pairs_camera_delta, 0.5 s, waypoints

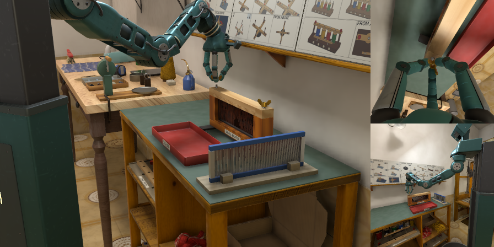R 112 -165 1531, 3 96 29, -95 12 -28, 13, tips 0 -14 152, 14 8 153, -13 8 152. Base. Camera 481, -3 -96 -29

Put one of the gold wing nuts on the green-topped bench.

position x=-164 y=+14 z=+85 rotation rx=+2.1 ry=-23.1 rz=-9.2 grip=-13 thumb thumb_x=+0 thumb_y=+4 thumb_z=-2 index index_x=-10 index_y=-4 index_z=-5 middle middle_x=+8 middle_y=-3 middle_z=-3 | base forward=+0 left=+0 turn_left=+0.0
